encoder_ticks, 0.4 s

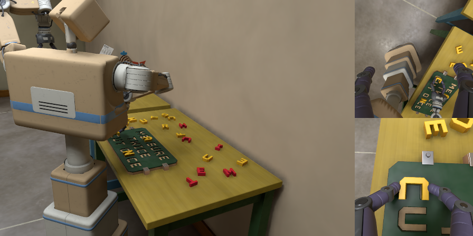R joints 78 4 -115 96 -37 -38 -147, 385 31 26, 40 39 -83, 70 -71 0, 44, tips 0 -30 146, 0 30 146. L joints 165 37 -145 102 -84 51 -69, 321 385 402, 0 0 -100, 95 -31 0, 126, tips 0 75 146, 0 -74 147. Torso joints 589. Base. Camera -952 -719 701, 90 26 -36, 29 -95 5
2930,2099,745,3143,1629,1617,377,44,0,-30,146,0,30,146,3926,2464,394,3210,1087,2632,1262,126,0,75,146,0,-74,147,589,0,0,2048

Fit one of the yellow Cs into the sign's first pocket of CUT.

2918,2097,733,3128,1651,1616,360,29,0,-16,143,0,10,141,3926,2464,395,3210,1087,2632,1262,126,0,75,146,0,-74,147,589,0,0,2048
